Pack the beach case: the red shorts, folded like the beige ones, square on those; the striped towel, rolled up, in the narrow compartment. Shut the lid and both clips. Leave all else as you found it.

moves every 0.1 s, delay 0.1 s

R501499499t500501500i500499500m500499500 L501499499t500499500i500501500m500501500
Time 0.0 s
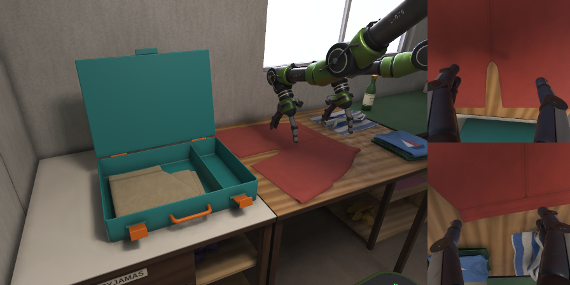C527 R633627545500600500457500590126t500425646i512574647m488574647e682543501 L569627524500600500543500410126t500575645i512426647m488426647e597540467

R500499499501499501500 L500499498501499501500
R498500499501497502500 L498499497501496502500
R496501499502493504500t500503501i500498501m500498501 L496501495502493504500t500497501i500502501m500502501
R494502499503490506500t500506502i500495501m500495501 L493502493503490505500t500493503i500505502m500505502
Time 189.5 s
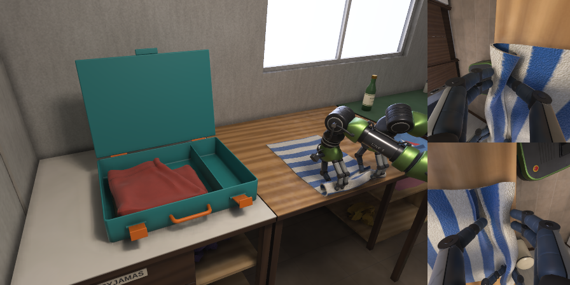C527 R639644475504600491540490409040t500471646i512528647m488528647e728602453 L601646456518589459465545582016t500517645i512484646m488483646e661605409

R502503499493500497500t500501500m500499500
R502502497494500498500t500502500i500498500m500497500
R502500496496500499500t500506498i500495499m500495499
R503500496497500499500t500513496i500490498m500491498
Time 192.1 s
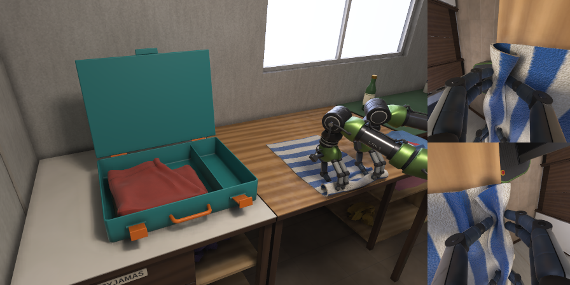C527 R640646472519587455535451420018t500482645i512517646m488517647e720593462 L602646455521586453466552579018t500518645i512482647m488483647e660603411

R504500495488500495500t500500501 L503499494489500496500i500501500m500501500
R503499496488500495500 L503499496488500495500t500498500i500504499m500504499
R502498498488500495500 L502498498488500495500t500494498i500507498m500507498
R501498501490500496500t500499500 L501498501489500496500
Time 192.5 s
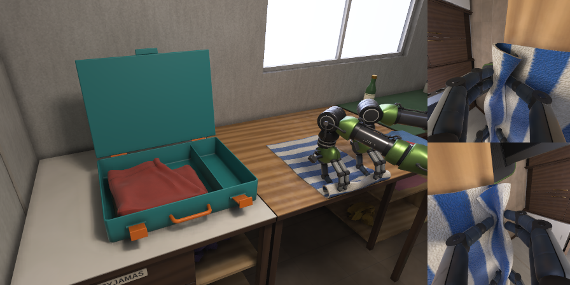C527 R641645470525578442531437429016t500484645i512517646m488517647e716588465 L602645454525578442469563571016t500517645i512483647m488484647e657600415

R500498502492500497500 L500497502492501497500t500497499i500503499m500503499
Lt500500501
R501498500498500499500t500498500 Lt500502501i500499501m500499501
hold
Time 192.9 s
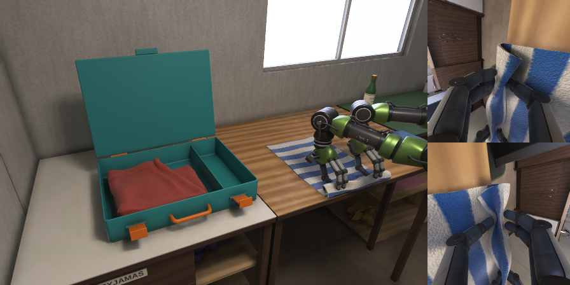C527 R641645471528570435528429436016t500483645i512517646m488517647e712582469 L602645454528570434473572564007t500512644i512488645m488489645e654595419

R502498500
hold
Lt500501501
Rt500506498i500495498m500495498 Li500499500m500499500
Rt500513495i500490497m500489496 L501499500t500502500
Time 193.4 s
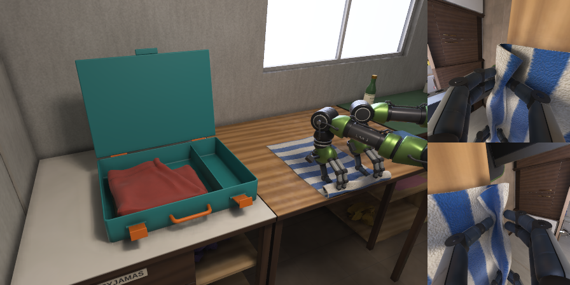C527 R641645470529570434528428436017t500482645i512517646m488517647e712582469 L602645454528570434473572564010t500514645i512487646m488488646e654595419

R502500500t500520491i500485494m500484494 Lt500496499i500503499m500504499
R502500500501500501500t500518491i500485494m500485494 L501500500t500491496i500507497m500508497
Rt500515493i500487495m500487495 Lt500484493i500513495m500513495
R502500499 L502500500501500501500t500481490i500516494m500516493
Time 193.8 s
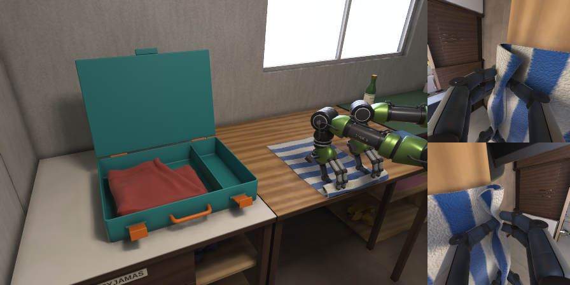C527 R641645471529570435528429436000t500492641i512509644m488508644e712582469 L602645454528570434473572564005t500512644i512489645m488490646e654595419

R502500498 L502499499500500500500i500514494
R502500497499500499500t500515492i500487495m500487495 L503499498t500482490i500514494
R503499496498500499500 L503499496498500499500
R504499495t500516492 L503499495
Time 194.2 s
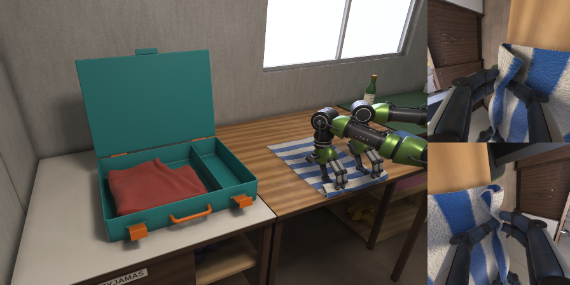C527 R641645470528570435528429436000t500492642i512508644m488508644e712582469 L602645454528570434473572564001t500510643i512492645m488492645e654595419

R504499495i500487494m500487494 L503499494
R505499494 L504499494
R504499495 L504499495
R504499495 L503499496
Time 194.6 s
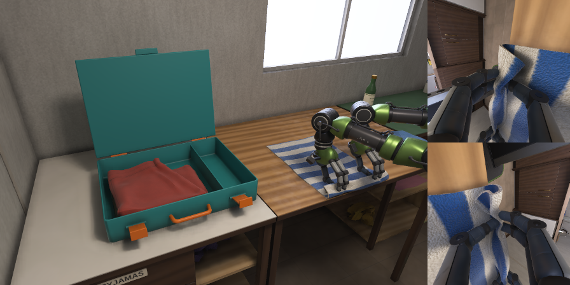C527 R642645469529569434528428437000t500492642i512508644m488508644e713583468 L603645452529569433474573563001t500510643i512492645m488492645e655596418

hold
hold
hold
hold
hold
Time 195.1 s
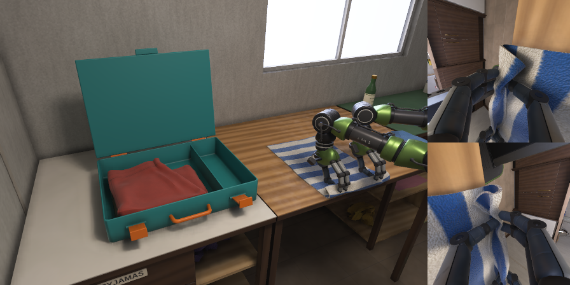C527 R642645468529569434528428437000t500492642i512508644m488508644e714585468 L603645451529569433474573563001t500510643i512492645m488492645e655597417

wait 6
R502498500502500501500 L501498500502500501500
R501497501503500502500t500515493i500488495m500488495 L501498501504500502500t500483492i500512495
R501497503506500503500t500513494i500490496m500490496 L500497503506500503500t500486493i500510495m500512495
R500497504508500503500t500511495i500491496 L500496505508500503500t500487494i500509496m500511496
R499497506509500504500t500507497i500494498m500494498 L499496506508500503500t500491496i500506497m500507497
